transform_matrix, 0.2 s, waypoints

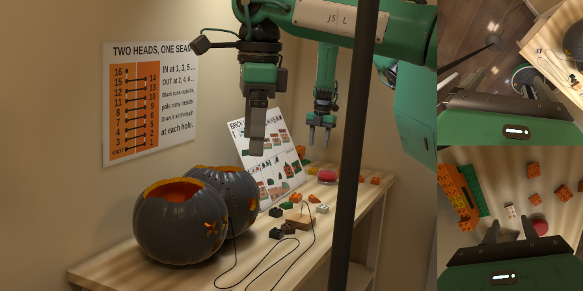R 199 -799 879, 3 5 -100, -82 57 0, 49. L 566 418 1164, 0 0 -100, 0 -100 0, 110. Base. Camera 636 1219 1345, -2 -97 -24, -100 1 5
right matrix: -0.570 -0.821 0.031 0.199 -0.820 0.571 0.045 -0.799 -0.055 0.000 -0.998 0.879; gripper: 0.049
left matrix: 1.000 0.001 -0.002 0.566 0.001 -1.000 -0.001 0.418 -0.002 0.001 -1.000 1.164; gripper: 0.110
base: 0.000 0.000 0.000

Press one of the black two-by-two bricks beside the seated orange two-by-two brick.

right matrix: -0.570 -0.821 0.024 0.157 -0.820 0.571 0.040 -0.766 -0.046 0.003 -0.999 0.881
left matrix: 1.000 0.000 -0.002 0.566 0.000 -1.000 -0.002 0.417 -0.002 0.002 -1.000 1.164
